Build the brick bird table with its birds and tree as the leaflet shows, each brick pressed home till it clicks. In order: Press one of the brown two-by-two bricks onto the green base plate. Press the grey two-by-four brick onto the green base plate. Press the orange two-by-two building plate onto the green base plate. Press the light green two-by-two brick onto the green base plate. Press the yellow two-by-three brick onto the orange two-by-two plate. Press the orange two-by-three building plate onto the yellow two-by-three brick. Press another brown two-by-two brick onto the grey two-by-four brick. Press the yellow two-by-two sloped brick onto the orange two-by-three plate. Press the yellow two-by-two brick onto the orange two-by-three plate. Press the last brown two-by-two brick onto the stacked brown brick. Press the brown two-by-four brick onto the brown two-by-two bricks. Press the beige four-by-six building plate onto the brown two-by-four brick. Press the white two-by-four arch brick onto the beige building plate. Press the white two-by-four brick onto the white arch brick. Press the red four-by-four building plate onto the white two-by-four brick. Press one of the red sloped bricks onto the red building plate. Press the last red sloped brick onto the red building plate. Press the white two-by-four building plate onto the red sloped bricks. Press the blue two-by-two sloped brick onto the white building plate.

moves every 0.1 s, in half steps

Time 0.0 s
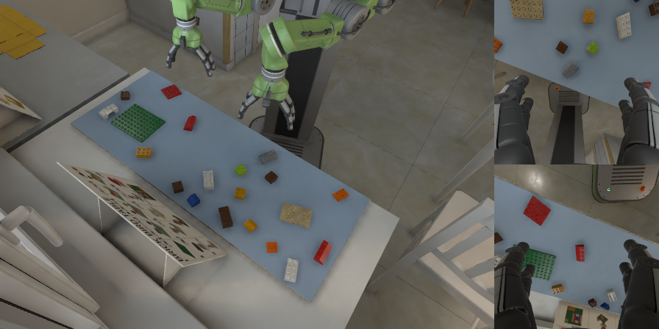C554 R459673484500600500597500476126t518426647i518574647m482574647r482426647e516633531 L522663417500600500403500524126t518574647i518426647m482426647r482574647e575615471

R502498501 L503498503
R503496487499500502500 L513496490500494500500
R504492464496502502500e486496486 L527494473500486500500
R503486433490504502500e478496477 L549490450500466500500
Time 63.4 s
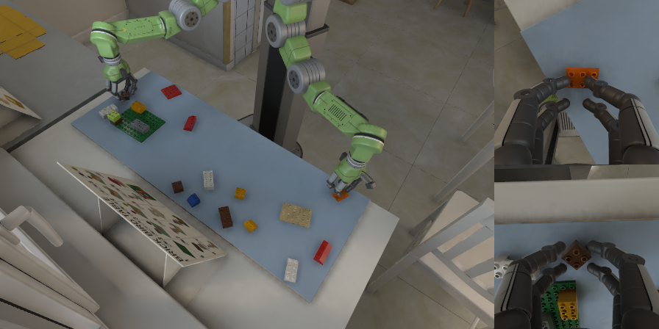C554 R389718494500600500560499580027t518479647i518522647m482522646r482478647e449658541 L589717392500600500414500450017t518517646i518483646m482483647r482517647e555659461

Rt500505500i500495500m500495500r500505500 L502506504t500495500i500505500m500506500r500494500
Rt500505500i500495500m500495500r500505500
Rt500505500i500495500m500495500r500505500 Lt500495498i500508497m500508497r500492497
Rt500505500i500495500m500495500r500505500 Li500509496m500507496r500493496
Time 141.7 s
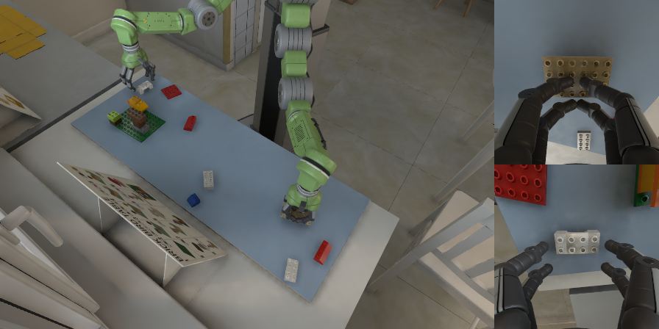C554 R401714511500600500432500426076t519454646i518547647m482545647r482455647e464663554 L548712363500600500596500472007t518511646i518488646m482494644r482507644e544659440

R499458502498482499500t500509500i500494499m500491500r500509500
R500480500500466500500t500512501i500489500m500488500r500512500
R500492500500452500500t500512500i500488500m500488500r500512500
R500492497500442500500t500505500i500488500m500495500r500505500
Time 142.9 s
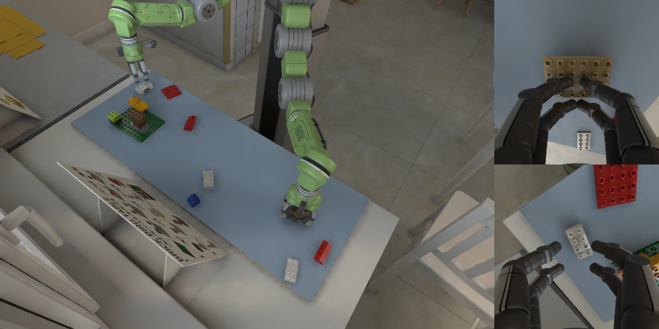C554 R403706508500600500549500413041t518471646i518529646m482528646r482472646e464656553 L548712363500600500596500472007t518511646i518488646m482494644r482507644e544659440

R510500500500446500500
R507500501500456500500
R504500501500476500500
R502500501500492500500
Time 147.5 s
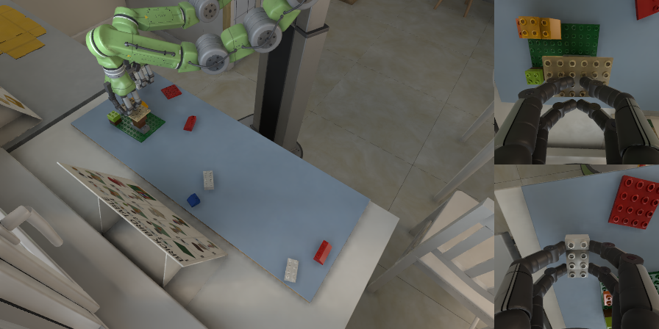C554 R405712508500600500574500433024t518481646i518522646m482521646r482481646e466656554 L409693448501600499583499444007t518511646i518488646m482494644r482507644e480650469

L507520514493500496500e498514512
L502508504e501500506
L503508500
hold
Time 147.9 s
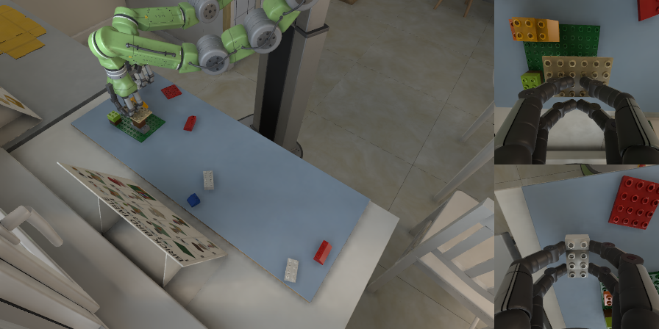C554 R404712508500600500574500432024t518481646i518522646m482521646r482481646e466656554 L409696449502600496583496445007t518511646i518488646m482494644r482507644e480651471

L503502500
R503498500 L503504500
hold
hold
hold
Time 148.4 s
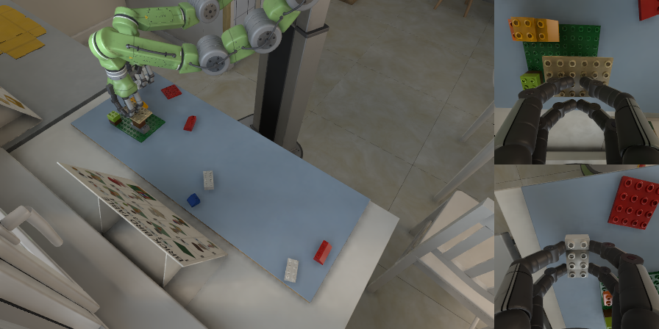C554 R405712508500600500574500432024t518481646i518522646m482521646r482481646e466656554 L409696449502600496583496445007t518511646i518488646m482494644r482507644e480652471

L503508500
L504516501
L504522501
L504530501t500493497i500509496m500504498r500496498
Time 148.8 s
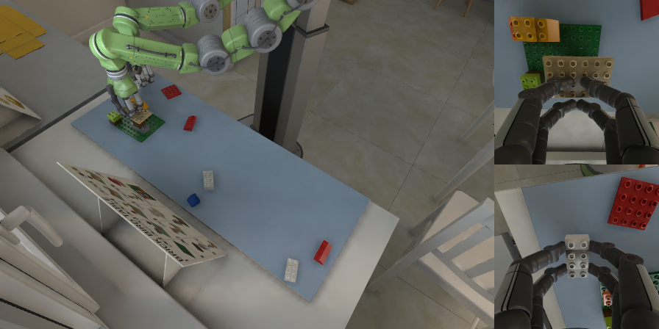C554 R405711508500600500574500432024t518481646i518522646m482521646r482481646e466656554 L409697449501600496583497445007t518512646i518489646m482494644r482507644e480652471

L504534501t500491497i500511496m500506498r500494498
L506532499t500490496i500513495m500508496r500492496
L506532499t500485494i500518492m500513494r500487494
R498502499 Li500519492m500514493r500486493
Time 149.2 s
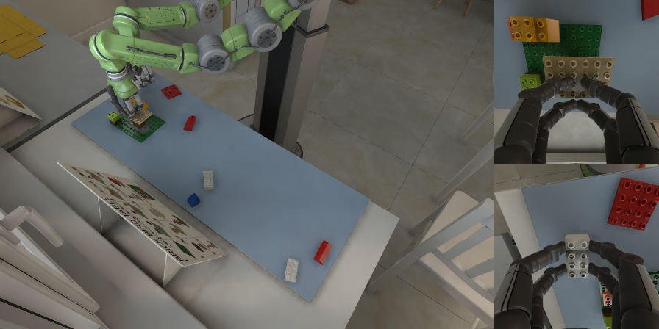C554 R405711508500600500574500433024t518481646i518522646m482521646r482481646e466656554 L409698449501600497583497444007t519512646i518489645m482495644r482506644e479652471

Lt500484493i500520490r500485492
hold
Ri500457473m500457474r500540477 L506530499
L506518499t500483493i500521490m500515492r500484492
L506506499i500522490
L506500499t500488495i500516493m500509495r500490495
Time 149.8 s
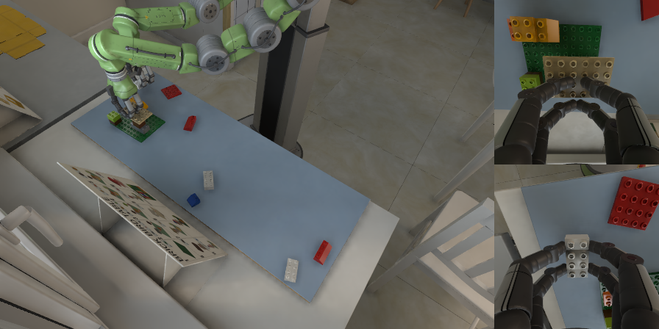C554 R405712508500600500574500432024t518481646i518521646m482521646r482480646e466657554 L409697449502600497583496444007t518512646i518489645m482495644r482506644e479652471

L504498501t500498498i500503498m500497500r500502500
L504498501t500505501i500494501m500488503r500511503
Lt500507501i500492501m500488503r500512503
L504498501t500507501i500492501
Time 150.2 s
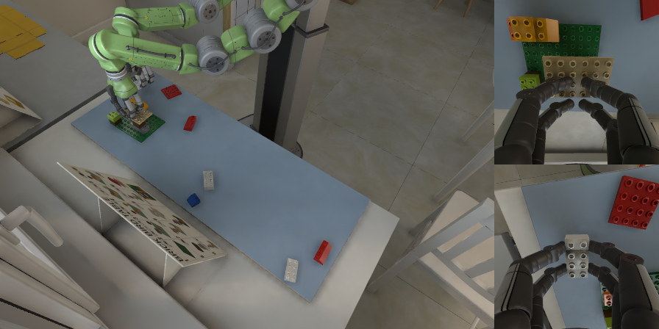C554 R405712508500600500574500432024t518481646i518521646m482521646r482480646e466657554 L409697449502600496583496445012t518515646i518487645m482487646r482514646e480652471

L504496501t500506501i500494502m500495501
L502490501t500503500i500494502
L502480501i500495502
L503466500i500496501
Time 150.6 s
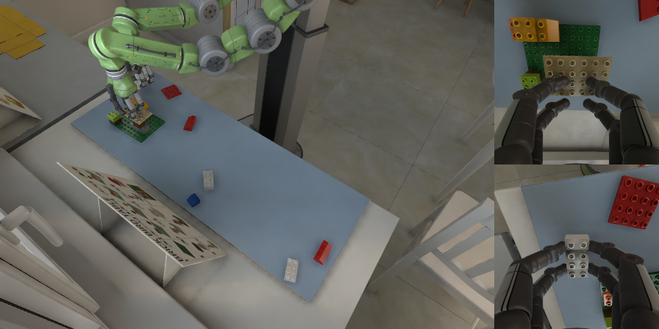C554 R405712508500600500574500432024t518481646i518521646m482521646r482480646e466657554 L409695449502600496583496445023t518520647i518481647m482482647r482518647e480651471

L508456496t500502500i500497500m500496500r500503500
L532464477500496500500t500507500i500493499m500491500r500509500
R501496498499502502500 L560478456500488500500t500510500i500491499m500489500r500511500
R503480487499510502500 L586494436503480500500m500491500r500509500
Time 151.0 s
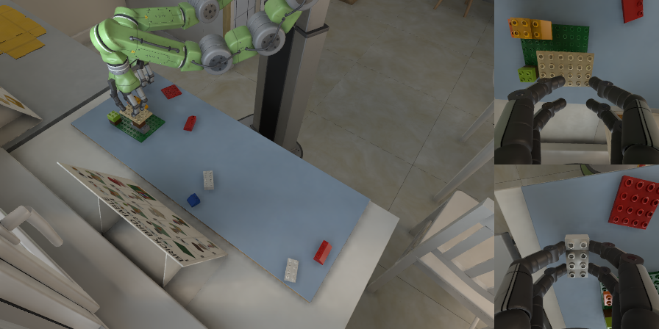C554 R404712508500600500573500432024t518481646i518521646m482521646r482480646e466657554 L415688445501600496585497448035t518526647i518475647m482475647r482525647e484651469

R507460472500522500500 L602504423503472500500
R508442450500542500500 L606514419503466500500
R509434430500564500500 L606522419501462498500
R507438415500578500500 L603526419501462498500
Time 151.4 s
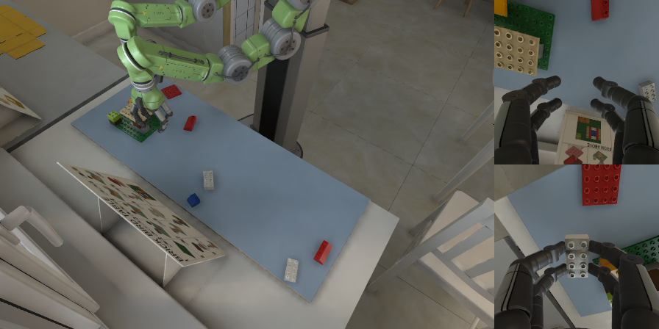C554 R406701497499600500550500413024t518481646i518521646m482521646r482480646e463653548 L437690429501600498595499469044t518530646i518470646m482470647r482530647e499656464

R508446411500584500500 L602530421501460498500
R508454408500588500500 L605532420500460500500
R509460407500588500500 L603534422500464500500
R511468398498588499500 L602538423500468500500
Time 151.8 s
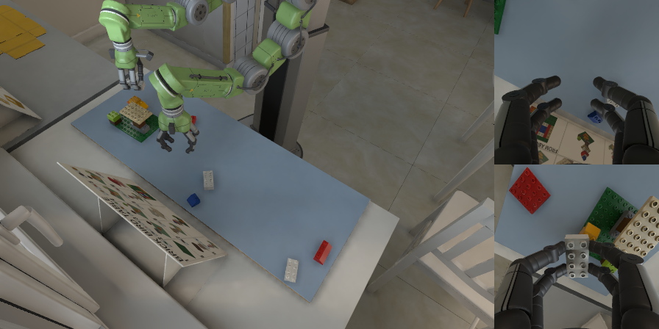C554 R408691478500600501489501401024t518481646i518521646m482521646r482480646e456648534 L458697412500600499600500496044t518530646i518470646m482470647r482530647e511662460

R511478392497582500500 L598540428500472500500
R509490404499560502500 L584536439500480500500
R508502424499536502500 L564528454500490500500
R505510453496516502500 L541520472
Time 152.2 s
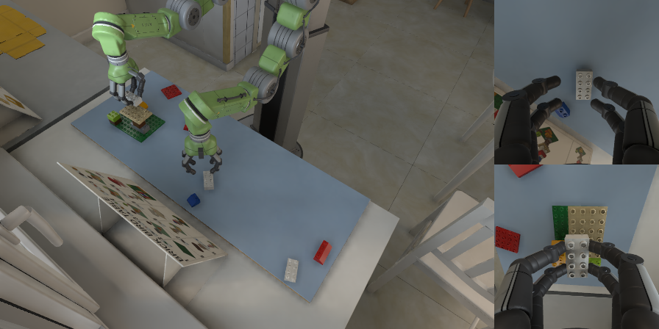C554 R410689457500600502446502416024t518481646i518521646m482521646r482480646e452644518 L476705399499600500599501511044t518530646i518470646m482470647r482530647e519668457

R502510478 L524512486
R501506496 L511502496
Le503458505
R500500503
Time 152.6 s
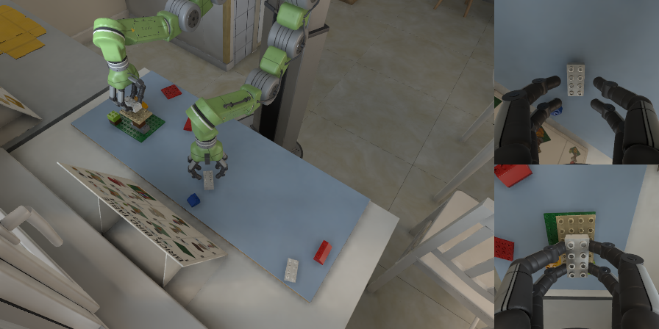C554 R410690454500600501444500417024t518481646i518521646m482521646r482480646e452644516 L479707397500600500599500511044t518530646i518470646m482470647r482530647e521669457

hold
Le503458505
Le503458505
R501498506 L499498504
L498496506
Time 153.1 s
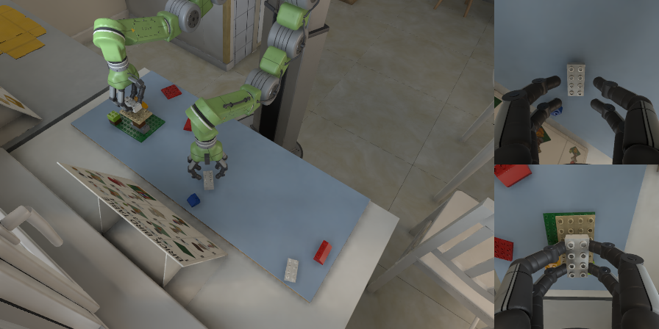C554 R410690454500600500444500417024t518481646i518521646m482521646r482480646e452645517 L479707397500600500599500511044t518530646i518470646m482470647r482530647e521669457

Le503458505
Le503458505
Le503458505
Le503458505
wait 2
R507510501498500499500
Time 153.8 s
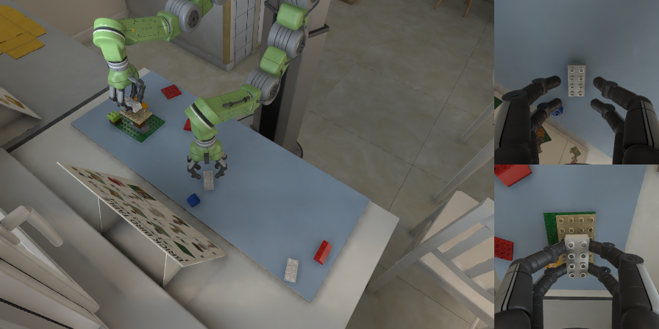C554 R410690454500600500445500417024t518481646i518521646m482521646r482480646e452645517 L479707397500600500599500511044t518530646i518470646m482470647r482530647e520669457

R513522497498498496500
R511522499
R504514501
R500510503
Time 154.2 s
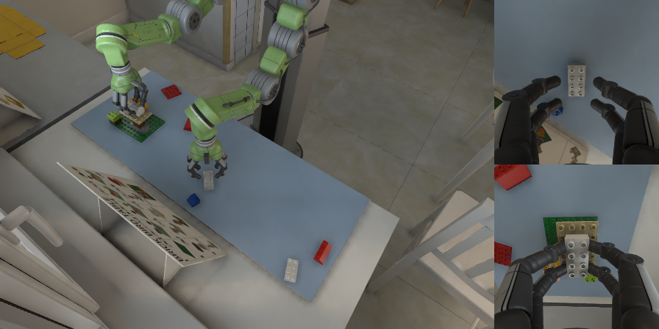C554 R412694453501600500445501416024t518481646i518521646m482521646r482480646e452647517 L479707397500600500599500511044t518530646i518470646m482470647r482530647e520669457

R500508503
R500502503499500502500
hold
hold
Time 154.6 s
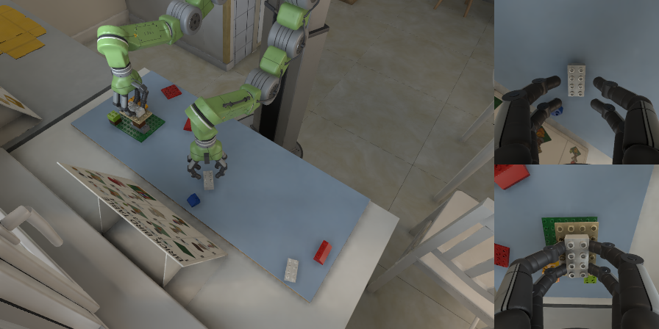C554 R412695453501600499445500416024t518481646i518521646m482521646r482480646e453647517 L479707397500600500599500511044t518530646i518470646m482470647r482530647e520669457

R500508503
R500516503
R502522504
R500524503
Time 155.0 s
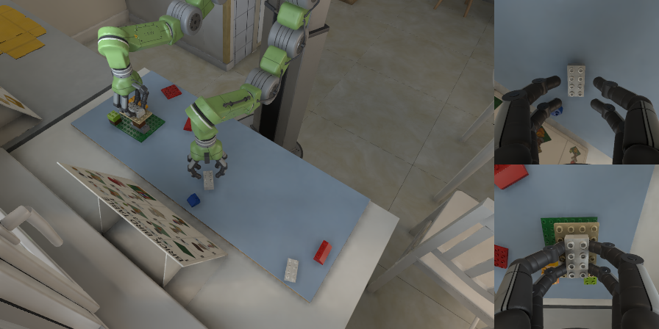C554 R412696453501600499445499416024t518481646i518521646m482521646r482480646e453648517 L479706397500600500599500511044t518530646i518470646m482470647r482530647e520669457

Ri500458475m500458475r500540478
Ri500459476m500459476r500542475 L498500499
hold
hold
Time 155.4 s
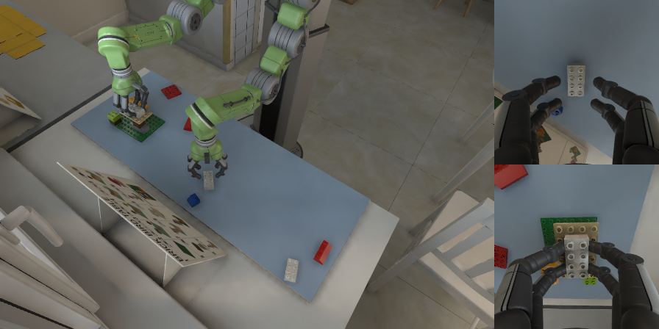C554 R412696453501600499445499416024t518480645i518521645m482521645r482480646e452648517 L479706397500600500599500511044t518530646i518470646m482470647r482530647e520669457

R502512504 L499528502501498498500
R502504504t500523490i500467484m500467484r500533484 L499552502
R502500504t500508497i500487496m500488496r500512496 L499552502500498500500
R502500504t500499500i500500501m500500501r500500501 L500536503t500497500i500503500m500503500r500497500
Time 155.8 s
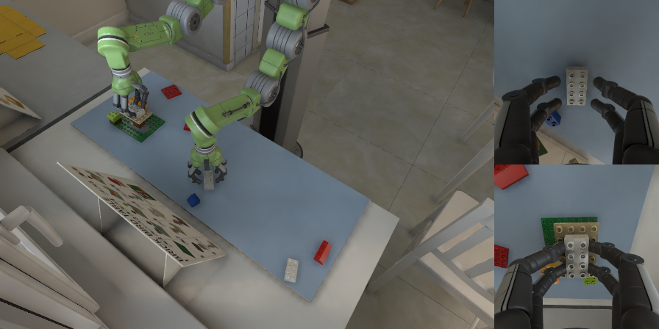C554 R412696453501600499445500416025t518480646i518521646m482521646r482480646e453648517 L478715397500600501599499513044t518530646i518470646m482470647r482530647e521672457

R502500504t500499500i500501500m500501500r500499500 L502520504t500492500i500508500m500508500r500491500
Rt500499500i500501500m500501500r500499500 L502510504t500488500i500512500m500512500r500487500
Rt500499499i500501499m500501499r500499499 Lt500488500i500512500m500512500r500487500
R500498503t500495500i500504500m500504500r500494500 Lt500497499i500505499m500505499r500494498
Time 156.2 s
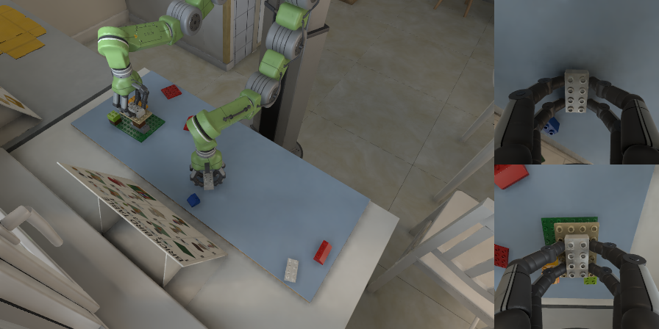C554 R412696453501600499445500416030t518478646i518524646m482524646r482477646e453648517 L479718397500600500599500513028t518522647i518478647m482478647r482522648e521673458

R500492503t500494500i500506500m500506500r500494500 Lt500486494i500521491m500521491r500478490
R500482503t500495501 Lt500475487i500537480m500537480r500463479
R500466503i500503501 L500492503t500469484i500543474m500543474r500457473
R501454508t500501501i500498501m500498501r500502501 L500482503t500470484i500542475
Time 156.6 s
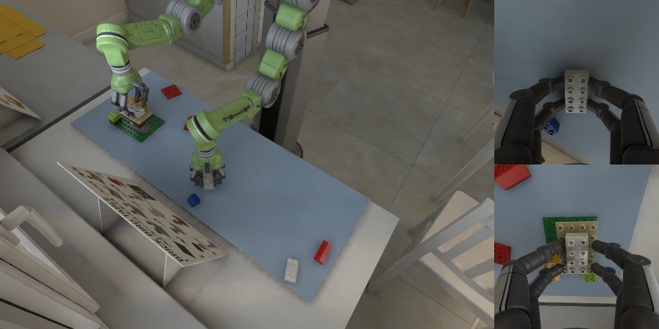C554 R412693453501600499445500416041t518472646i518529646m482529646r482472646e452646517 L479718397500600500599500513025t518520646i518479646m482479646r482520646e521673458

R504456537500502500500t500508500i500491500m500491500r500509500 L500470503r500458475
R505466569500506500500t500511500i500488500m500489500r500511500 L498458506500502500500
R507478599500512500500t500504499i500493498m500494498r500507498e522500567 L479446522500516500500e494492495
R507490617503516500500t500514495i500479492m500480492r500520492 L456440541500536500500
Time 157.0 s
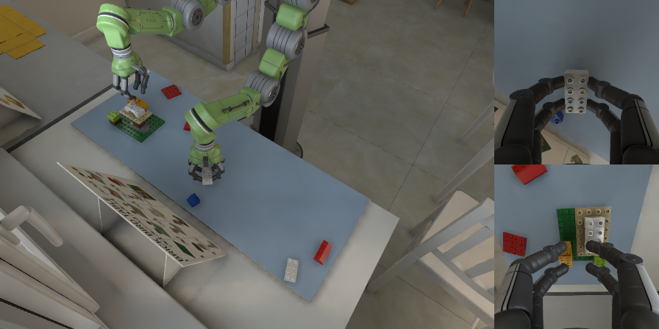C554 R412685465500600498442499419023t518481646i518520646m482520646r482481646e455646526 L477710398500600500600500508024t518520645i518479646m482479646r482520646e520672458

R508506626503518500500t500502500i500498500m500497500r500502500 L435436557498562499500
R509520624503520500500t500508498i500489497m500490497r500510497 L422438570500582500500
R507536620503520500500t500495503i500507504m500507504r500493504 L417442572500592500500
R508548610504518498500t500504499i500494498m500494499r500506499 L422452570500594500500
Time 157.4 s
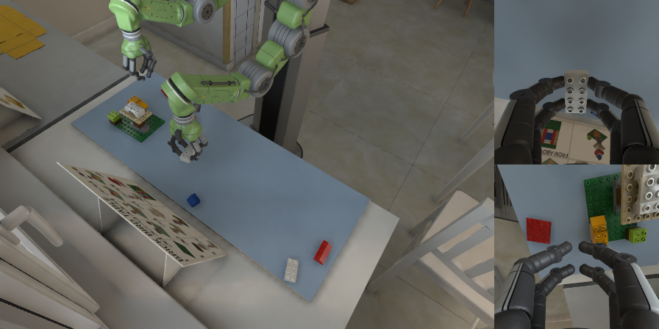C554 R414689491499600498431498428007t518487645i518510644m482511643r482490644e464653545 L461697411500600499589500455024t518520645i518479646m482479646r482520646e513663461

R507554589504512498500t500496502i500507503m500506503r500493503 L424460567502596501500
R505552563503508500500 L425464565502596501500
R504542537 L424466564502596501500
R502526520 L424470567502596501500
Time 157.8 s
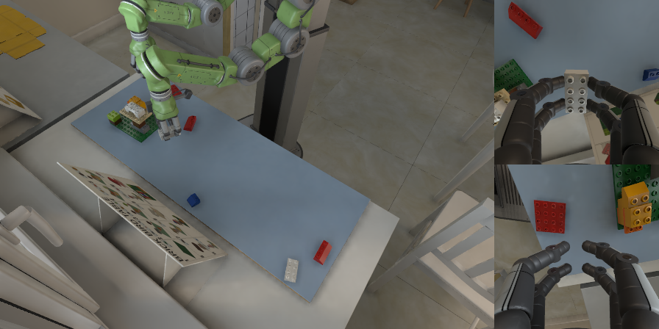C554 R414699505500600499427500432017t518483646i518516646m482516646r482484646e469660554 L444689425500600500538500408024t518519645i518479646m482479646r482520646e505654464

R501512508 L420472572502596501500
L415474575502594501500
L411480580502590501500
L409486583502584501500
